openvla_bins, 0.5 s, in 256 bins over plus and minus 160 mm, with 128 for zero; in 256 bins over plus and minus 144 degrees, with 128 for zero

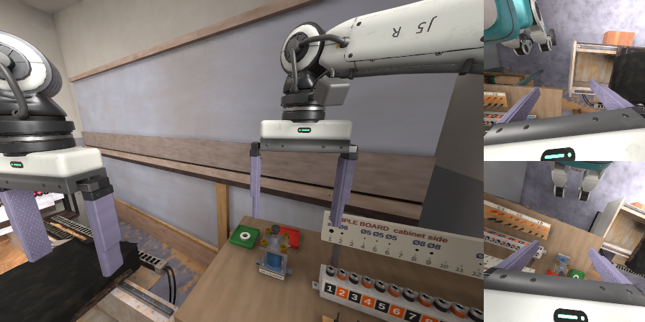R 96 96 295, 0 97 24, -98 -4 18, 128. L -257 146 247, 0 97 24, -98 -4 17, 128. Base. Head 10 14. Camera 545, 0 -97 -24

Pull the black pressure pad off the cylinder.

128 128 128 128 128 128 255 128 129 128 128 128 128 255 187 135 140 128 128
